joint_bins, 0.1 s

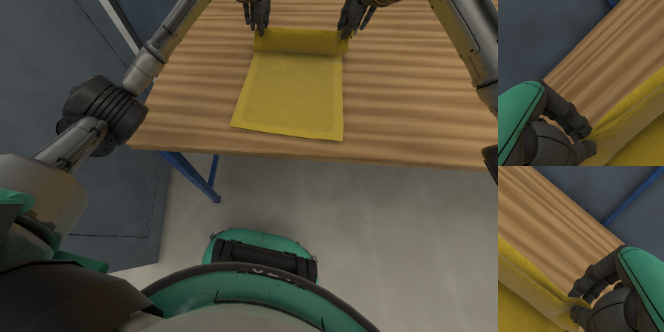R joints 79 26 -49 82 33 -71 34, 729 -114 79, 21 3 -98, 97 11 21, 2, tips 12 40 123, 22 57 126, 4 58 126, -13 50 122, -28 51 110. L joints 78 23 -46 81 31 -71 30, 732 105 78, 21 -2 -98, -97 14 -21, 2, tips 16 -37 124, 21 -55 127, 5 -53 126, -13 -47 122, -27 -49 110. Torso joints 136. Base. Head 12 50. Camera 186 16 347, 40 13 -91, 20 -98 -6

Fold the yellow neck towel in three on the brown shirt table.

123 132 128 135 123 132 131 0 128 128 128 128 128 128 128 128 128 128 128 128 128 128 128 123 131 128 135 123 131 132 0 128 128 128 128 128 128 128 128 128 128 128 128 128 128 128 128 128 128 128 128 128
